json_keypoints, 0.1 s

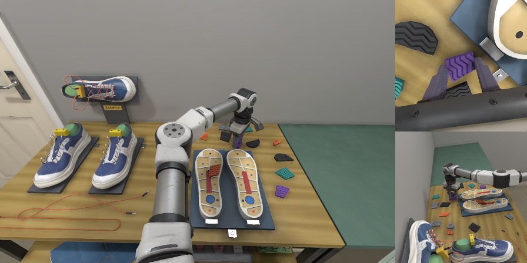R 728 -447 827, 0 0 -100, -50 86 0, 44. Base. Camera 249 -35 1368, 72 -32 -62, -40 -91 0
{"arm": {"points": [728.7, -446.4, 946.9, 744.4, -474.4, 826.9, 712.2, -418.9, 826.9]}, "base": [0.0, 0.0, 0.000]}

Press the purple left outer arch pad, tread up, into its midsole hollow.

{"arm": {"points": [722.2, -443.6, 975.9, 736.0, -467.5, 855.9, 707.8, -420.1, 855.9]}, "base": [-0.1, -0.1, 0.000]}
